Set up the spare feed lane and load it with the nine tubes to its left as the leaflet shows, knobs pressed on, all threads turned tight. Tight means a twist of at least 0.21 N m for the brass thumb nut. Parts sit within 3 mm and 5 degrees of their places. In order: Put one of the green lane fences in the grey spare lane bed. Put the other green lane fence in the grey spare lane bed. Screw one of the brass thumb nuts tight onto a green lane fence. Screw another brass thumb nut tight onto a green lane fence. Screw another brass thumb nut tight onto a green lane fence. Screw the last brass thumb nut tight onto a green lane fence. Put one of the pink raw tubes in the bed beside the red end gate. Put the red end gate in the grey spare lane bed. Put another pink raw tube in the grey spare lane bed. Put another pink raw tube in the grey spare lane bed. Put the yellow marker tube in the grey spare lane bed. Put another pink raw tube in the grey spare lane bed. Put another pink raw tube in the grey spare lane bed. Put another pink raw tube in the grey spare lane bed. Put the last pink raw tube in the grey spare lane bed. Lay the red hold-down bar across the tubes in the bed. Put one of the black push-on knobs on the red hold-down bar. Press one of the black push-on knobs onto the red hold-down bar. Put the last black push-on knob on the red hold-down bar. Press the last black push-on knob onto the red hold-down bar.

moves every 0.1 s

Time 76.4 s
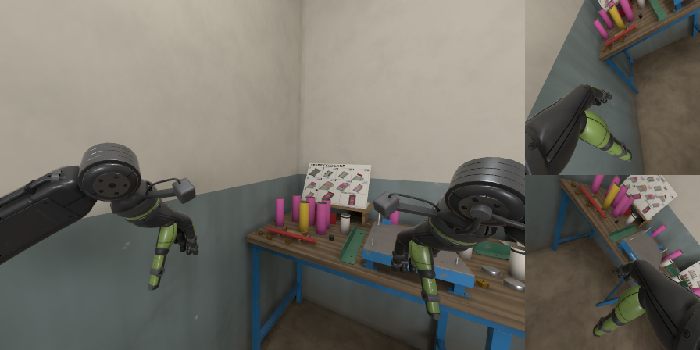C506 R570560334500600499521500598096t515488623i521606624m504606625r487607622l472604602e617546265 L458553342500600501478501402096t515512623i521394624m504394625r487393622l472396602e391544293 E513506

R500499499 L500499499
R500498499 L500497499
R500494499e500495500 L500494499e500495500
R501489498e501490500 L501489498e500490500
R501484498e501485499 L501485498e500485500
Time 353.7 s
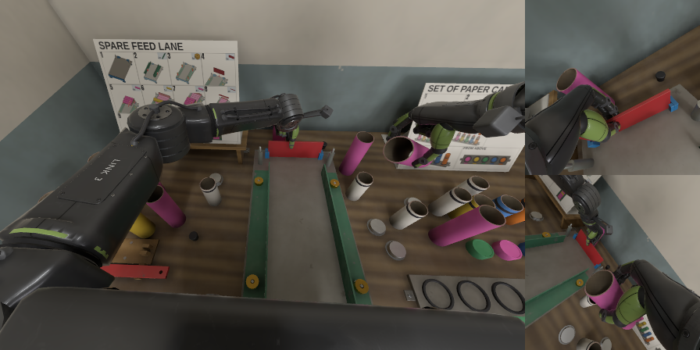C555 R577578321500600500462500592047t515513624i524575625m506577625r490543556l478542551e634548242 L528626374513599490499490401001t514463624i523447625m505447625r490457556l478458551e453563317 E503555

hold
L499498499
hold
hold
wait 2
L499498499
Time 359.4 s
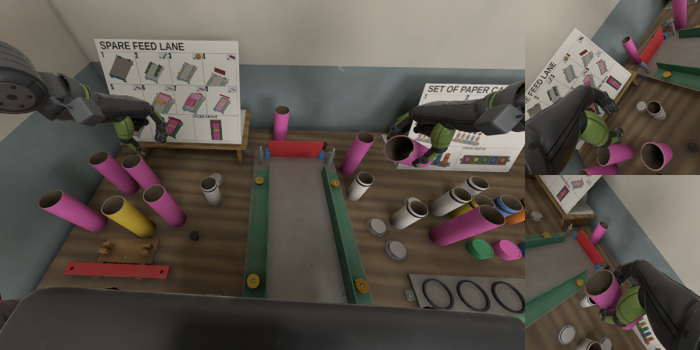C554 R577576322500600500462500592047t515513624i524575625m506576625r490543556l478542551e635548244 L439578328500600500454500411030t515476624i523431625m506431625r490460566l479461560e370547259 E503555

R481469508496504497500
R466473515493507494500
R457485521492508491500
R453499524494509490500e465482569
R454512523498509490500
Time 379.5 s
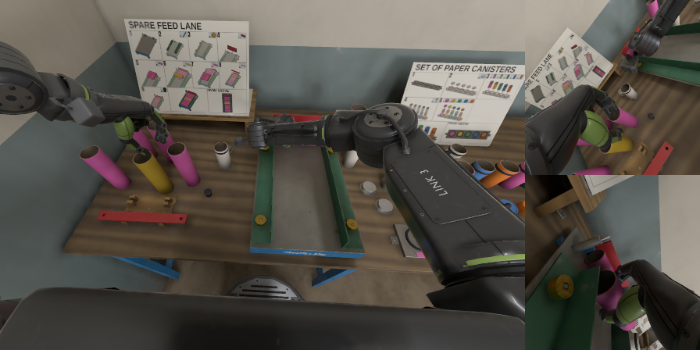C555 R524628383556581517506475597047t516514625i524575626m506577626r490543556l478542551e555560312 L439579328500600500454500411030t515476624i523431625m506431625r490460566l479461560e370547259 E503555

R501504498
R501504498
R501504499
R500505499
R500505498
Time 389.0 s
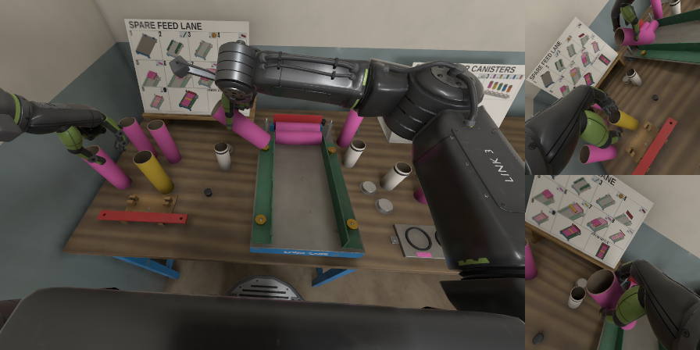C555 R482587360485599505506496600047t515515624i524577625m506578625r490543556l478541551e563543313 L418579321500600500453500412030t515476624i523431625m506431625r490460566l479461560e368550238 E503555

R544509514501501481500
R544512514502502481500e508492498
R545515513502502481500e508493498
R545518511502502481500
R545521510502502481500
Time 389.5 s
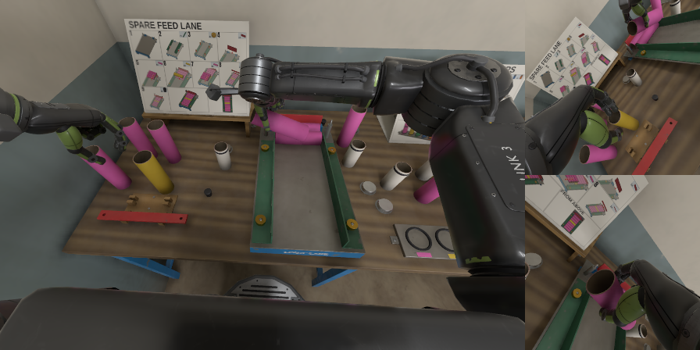C555 R507596367521597508506490599047t515515624i524577625m506578625r490543556l478541551e568540312 L418579321500600500453500412030t515476624i523431625m506431625r490460566l479461560e368550238 E503555

R541526508502501482500
R536530505502501482500
R528534502502502481500e488513503
R519537500502502482500e482515503
R510533498502501487500e481517503
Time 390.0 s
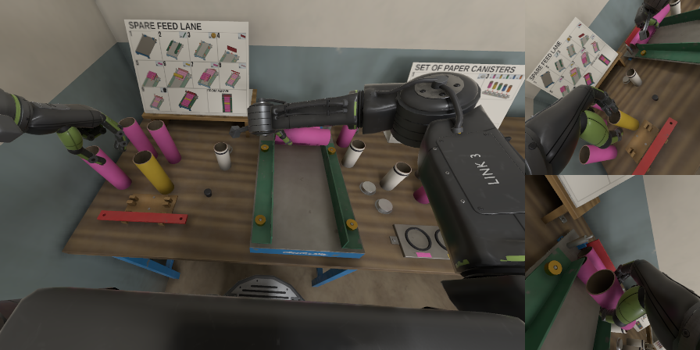C555 R523614370552585511505485599047t515515624i524577625m506578625r490543556l478541551e566547313 L418579321500600500453500412030t515476624i523431625m506431625r490460566l479461560e368550238 E503555

R504526497501500492500
R501513497
R501504498500500499500
R501499499
hold
hold
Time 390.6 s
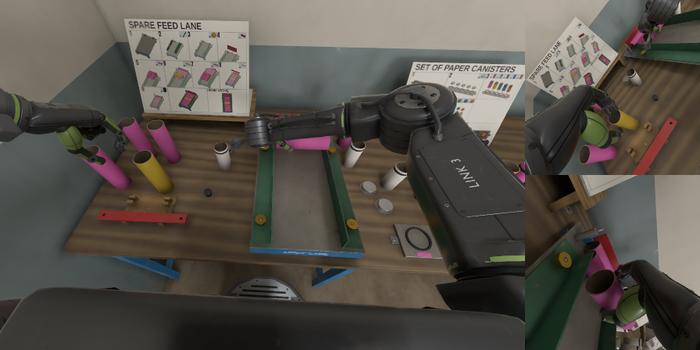C555 R524619369556582511504484599047t516515624i524577625m506578625r490543556l478541551e562551313 L418578321500600500453500412030t515476624i523431625m506431625r490460566l479461560e368550238 E503555

hold
L502499499
hold
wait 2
R501498499502501500500
R501498499504501499500
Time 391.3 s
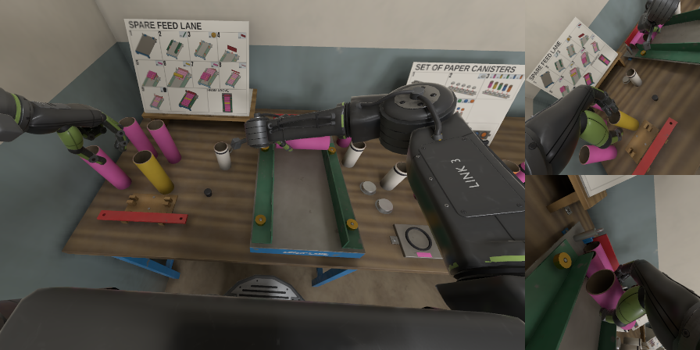C555 R524619369556582511504484599047t516515624i524577625m506578625r490543556l478541551e562551313 L418579321500600500453500412030t515476624i523431625m506431625r490460566l479461560e368550238 E503555

R500498499505501498500
R500498499506501498500
R500499499
R501502498502500500500
R502504498
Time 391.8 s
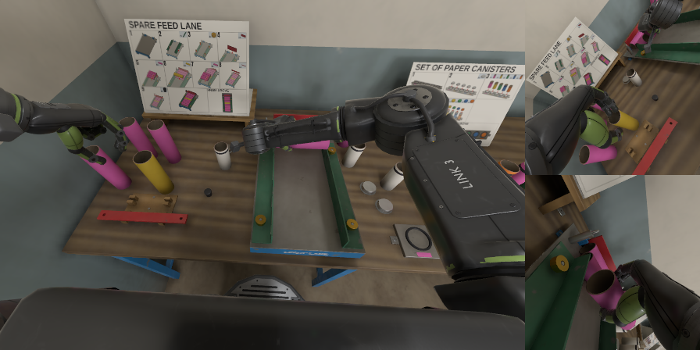C555 R524619370558580517505476597047t516515624i524577625m506578625r490543556l478541551e561552313 L418579321500600500453500412030t515476624i523431625m506431625r490460566l479461560e368550238 E503555

R502505498
R501505499
R500504499
R501504498
R501504498500500501500
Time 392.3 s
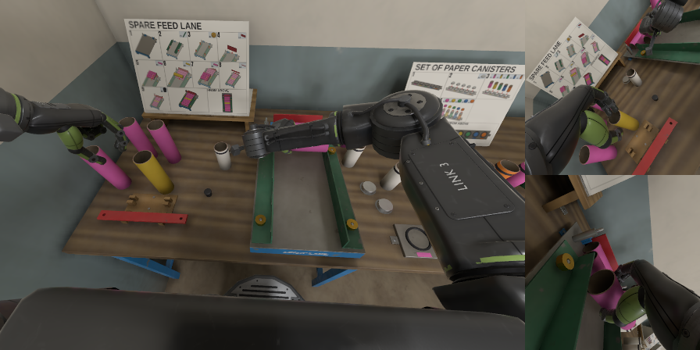C555 R524622369558580517505475597047t516515624i524577625m506578625r490543556l478541551e560554313 L418579321500600500453500412030t515476624i523431625m506431625r490460566l479461560e368550238 E503555

R501505498
R501505499
R501504499
R501504498
R501504498
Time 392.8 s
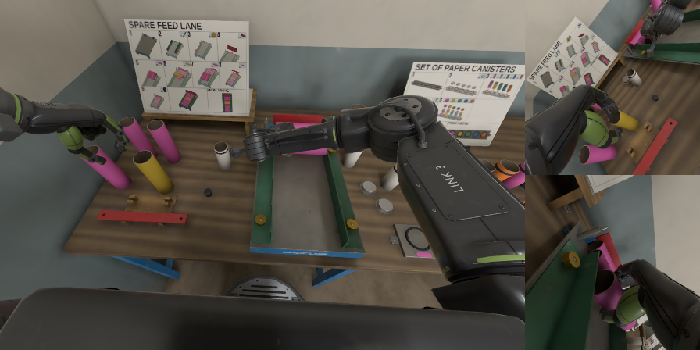C555 R524625369557580517505475597047t516515624i524577625m506578625r490543556l478541551e560557313 L418579321500600500453500412030t515476624i523431625m506431625r490460566l479461560e368550238 E503555

R501504498500500501500
R501505498
R501505498
R501504499e496501500
R501504499e496502500
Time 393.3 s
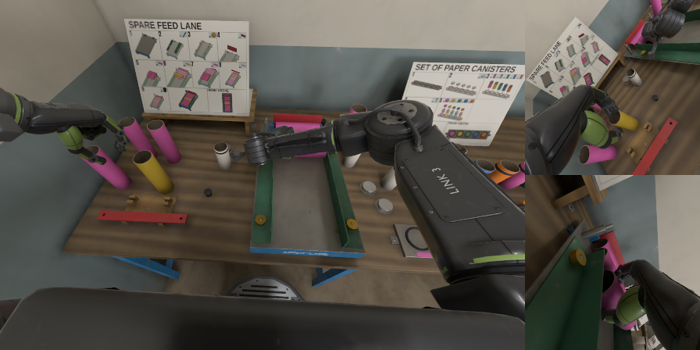C555 R524628369557581517506476597047t516515624i524577625m506578625r490543556l478541551e560558313 L418579321500600500453500412030t515476624i523431625m506431625r490460566l479461560e368550238 E503555

R501504499e496502500
R500505498
R501504498t500518497i500493499m499489496
hold
hold
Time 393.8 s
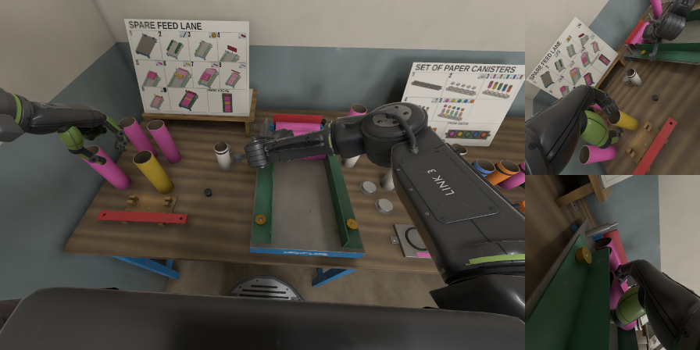C555 R524631369557581517506476597047t515515624i524577625m506578625r490543556l478541551e559559313 L418579321500600500453500412030t515476624i523431625m506431625r490460566l479461560e368550238 E503555

hold
Rt500509499i500497500m500495499
Rt500499500i499500500m500500501
Rt500498500i500502500m500502500
Rt500496500i500504500m500504500
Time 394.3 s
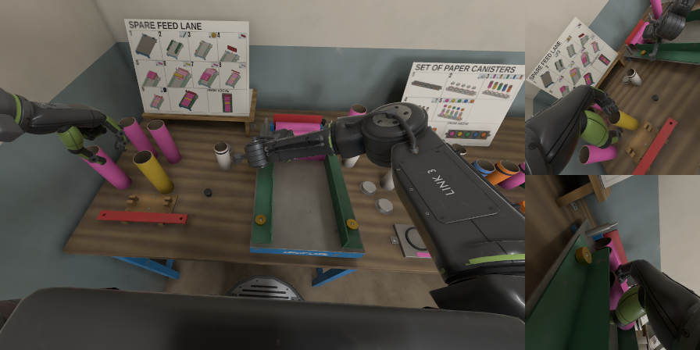C555 R524631369557581517505476597051t515513624i524578625m506579625r490543556l478541551e559559313 L418579321500600500453500412030t515476624i523431625m506431625r490460566l479461560e368550238 E503555

Rt500491500i500511500m500510500r500499502l500499502
Rt500485500i500516500m500515500r500497503l500499504
Rt500489500r500498506l500499503
Rr500499504l501499505
Rr500500503
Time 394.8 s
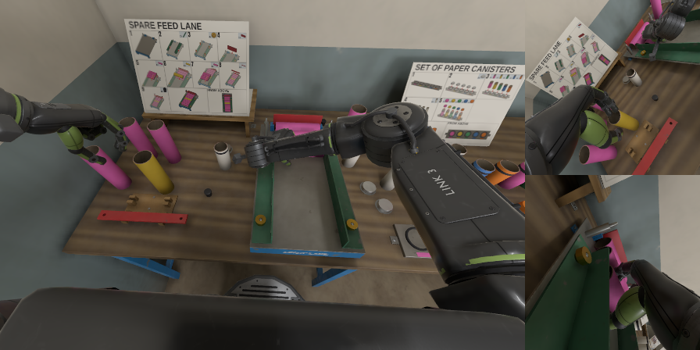C555 R524631369557581517506476597081t515498624i524595625m506595625r490540561l478540556e559559313 L418579321500600500453500412030t515476624i523431625m506431625r490460566l479461560e368550238 E503555

Rr500500502l501499504
Rr500500502l500500502
Rr500500502l500500501
R500492500r500500502
R501479501
R502466502501501502500
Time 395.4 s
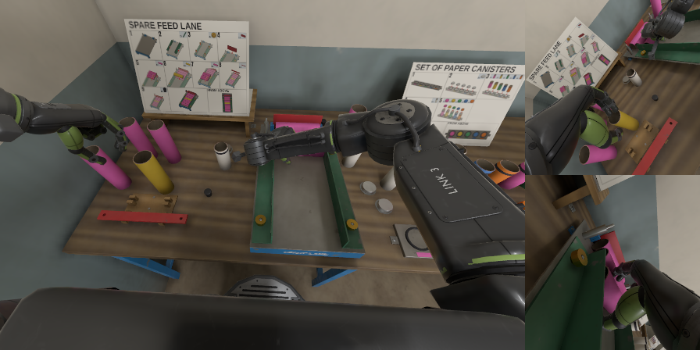C555 R524627369557581517505476597082t515498624i524595625m506595625r490540565l479539559e560557313 L418579321500600500453500412030t515476624i523431625m506431625r490460566l479461560e368550238 E503555

R504460503503502507500
R509461504504503512500e523477498 Le501500500
R515465506505504515500e530480496
R521470507505504517500e536484493
R528475508506504518500
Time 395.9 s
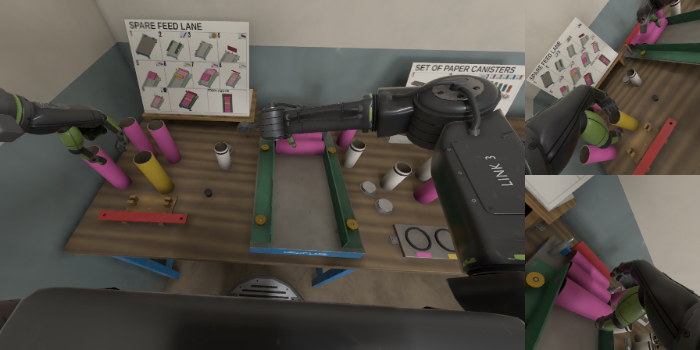C555 R529609372538590521517471594082t515498624i524595625m506595625r490540565l479539559e575546311 L418579321500600500453500412030t515476624i523431625m506431625r490460566l479461560e368550238 E503555

R534479507506505517500
R538483506506505517500
R541486504506505517500
R543488502506504517500e545501475
R543490499506504518500e544502471
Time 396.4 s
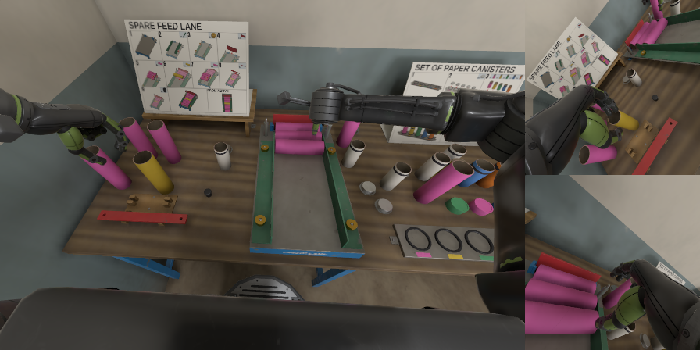C555 R546601376513595528533469589082t515498624i524595625m506595625r490540565l479539559e600546300 L418579321500600500453500412030t515476624i523431625m506431625r490460566l479461560e368550238 E503555

R544492497506504518500e543505467
R544496497506504517500e538507466
R544497497506504517500
R544500497506505517500
R543501497506505517500
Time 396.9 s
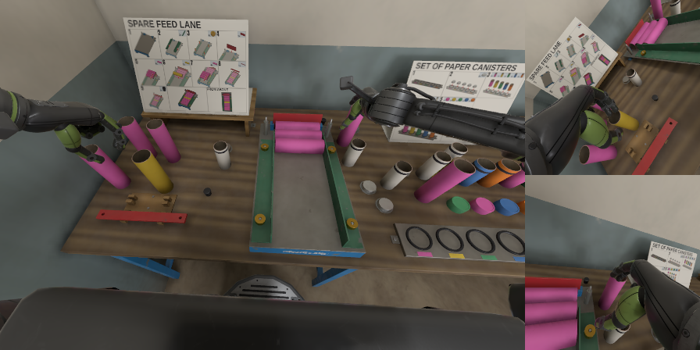C555 R570597376482590540552474582082t515498624i524595625m506595625r490540565l479539559e620549282 L418577322500600500453500412030t515476624i523431625m506431625r490460566l479461560e368550238 E503555

R542504498506504517500
R541505500506504517500e517508470
R539507501506504517500e513505475 L501499499
R536509502507504518500
R533512503506505518500
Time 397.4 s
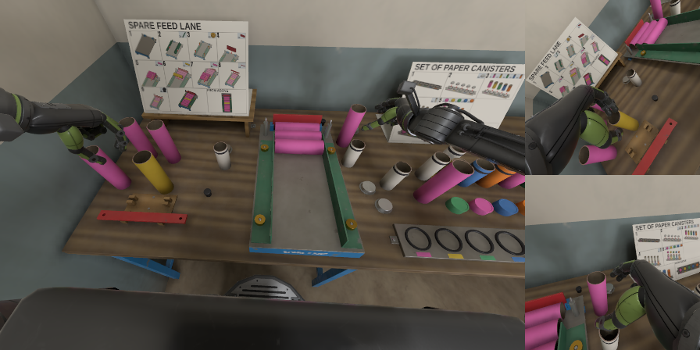C554 R589601377460577550563483576082t515498624i524595625m506595625r490540565l479539559e629554267 L418579322500600500453500412030t515476624i523431625m506431625r490460566l479461560e367550238 E503555

R529511506506505517500
R522514510507504516500
R513516514507504517500
R503516515505504514500
R493514515503503509500
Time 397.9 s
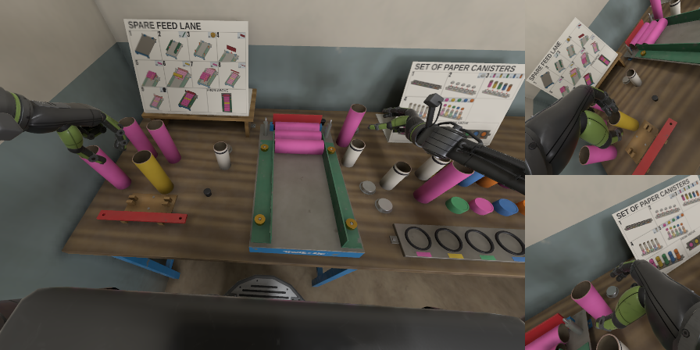C554 R599609384442553562573499569082t515498624i524595625m506595625r490540565l479539559e627563266 L418578322500600500453500412030t515476624i523431625m506431625r490460566l479461560e367550238 E503555

R491510511502502505500
R495504504
R499499500
hold
hold
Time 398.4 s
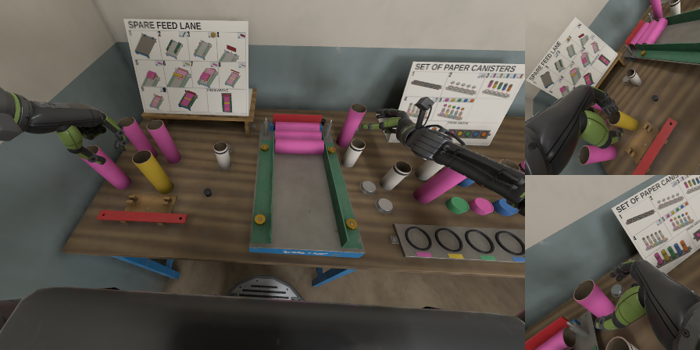C555 R597612387441550564574501567082t515498624i524595625m506595625r490540565l479539559e625568269 L418578322500600500453500412030t515476624i523431625m506431625r490460566l479461560e367550238 E503555

hold
hold
R499499500
hold
hold
hold
